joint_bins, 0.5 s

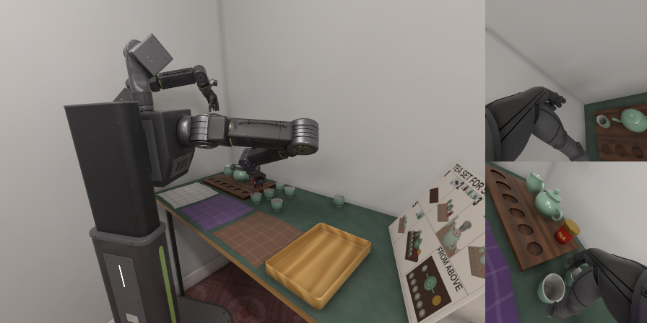R joints 66 85 -101 140 20 -61 84, 370 -289 71, 0 0 -100, 99 -10 0, 66, tips 13 0 104, 20 79 105, 5 79 105, -9 34 55, -18 33 50. L joints 126 12 -99 76 91 -81 65, 569 -17 439, 0 0 -100, -100 0 0, 81, tips 13 10 103, 18 -89 104, 3 -90 105, -11 -90 102, -24 -88 86. Torso joints 690. Base. Camera -581 -550 483, 91 31 -27, 30 -95 -6

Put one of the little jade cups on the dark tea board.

123 124 125 124 120 130 134 210 128 128 128 128 128 128 128 128 128 128 128 128 128 128 128 128 128 128 128 128 128 128 255 128 128 128 128 128 128 128 128 128 128 128 128 128 128 128 128 128 128 128
